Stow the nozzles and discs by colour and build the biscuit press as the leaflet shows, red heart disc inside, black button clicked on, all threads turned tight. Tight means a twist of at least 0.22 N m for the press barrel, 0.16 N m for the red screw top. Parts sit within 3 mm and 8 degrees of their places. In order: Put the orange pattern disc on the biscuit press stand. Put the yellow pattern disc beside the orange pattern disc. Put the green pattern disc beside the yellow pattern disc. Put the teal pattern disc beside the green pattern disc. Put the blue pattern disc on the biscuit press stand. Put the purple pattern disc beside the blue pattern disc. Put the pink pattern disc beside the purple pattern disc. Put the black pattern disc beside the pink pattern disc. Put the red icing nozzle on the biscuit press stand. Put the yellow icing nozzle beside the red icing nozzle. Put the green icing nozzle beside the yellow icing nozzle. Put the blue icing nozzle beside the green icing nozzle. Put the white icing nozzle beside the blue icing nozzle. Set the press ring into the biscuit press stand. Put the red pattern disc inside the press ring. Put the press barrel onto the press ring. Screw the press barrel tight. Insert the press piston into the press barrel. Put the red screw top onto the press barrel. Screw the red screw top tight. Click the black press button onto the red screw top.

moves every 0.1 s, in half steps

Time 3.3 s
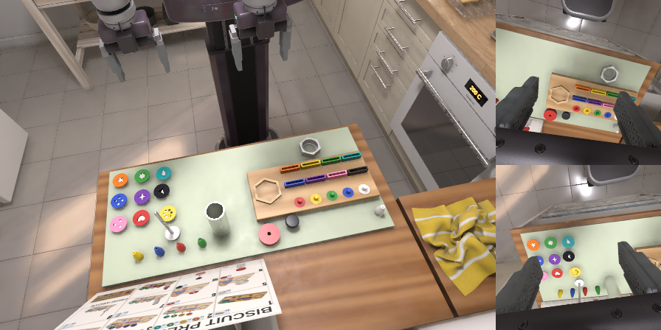C558 R433615386500600501597500524094e440498421 L501613388500600501597500524094e519503430

R500498503 L500498503
B505503498
B516510493
L507500498 B528518488
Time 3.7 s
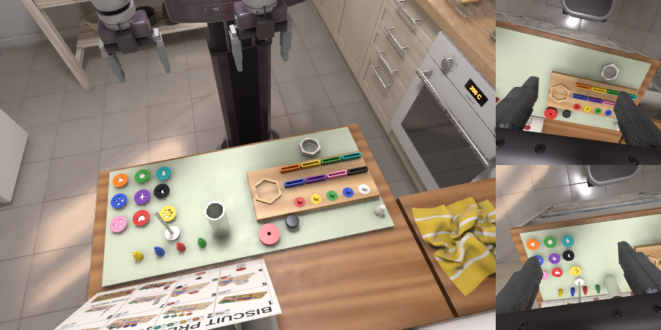C558 R434615384501600500597499523094e441498419 L502612385501600500597499523094e521503427

B536522485
R515500489 B536522486
B528518489
B515509494
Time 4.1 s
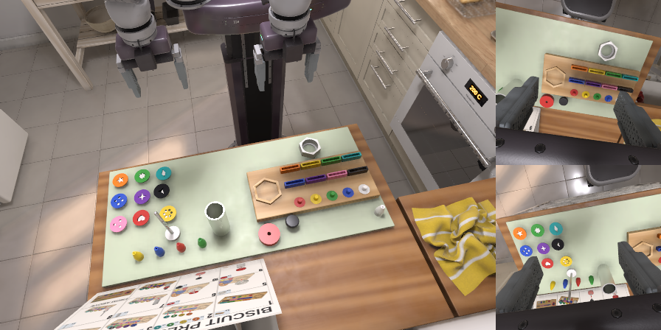C558 R446615371500600502598500519094e451498409 L514614370500600502598500519094e531503414

hold
hold
hold
hold
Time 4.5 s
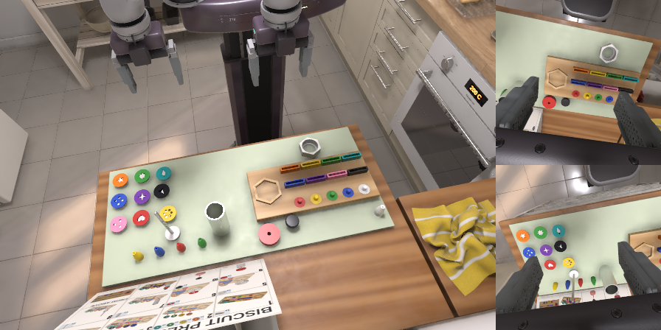C558 R442615375501600500598499519094e452498409 L510612373501600501598499519094e532503414

hold
hold
hold
hold
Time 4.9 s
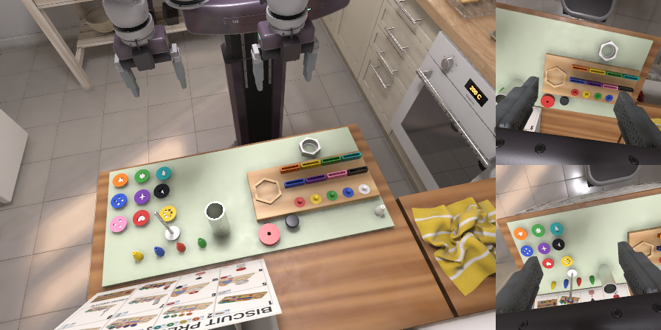C558 R444615373500600501598500519094e452498408 L512613371500600501598500519094e532504413

hold
hold
R503506500e500508497 L503508500e500510497
R504522498e501524498 L504524498e500524500
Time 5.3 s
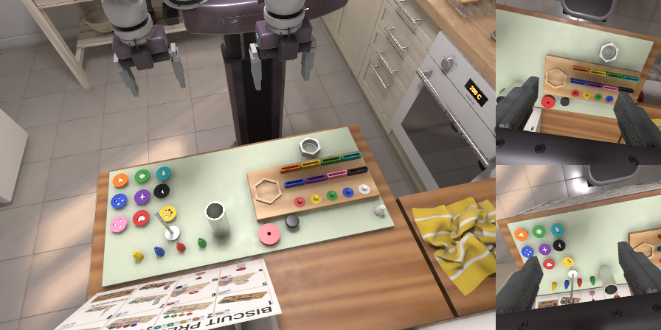C558 R443616374500600501598500519094e452498408 L511613372500600501598499519094e531504413

R503536500e500538500 L503536500e500538500
R502542501e500544500 L502542501e500542500
R502540504e500542500 L502540504e500542500
R502530504e502534504 L502530504e500534503
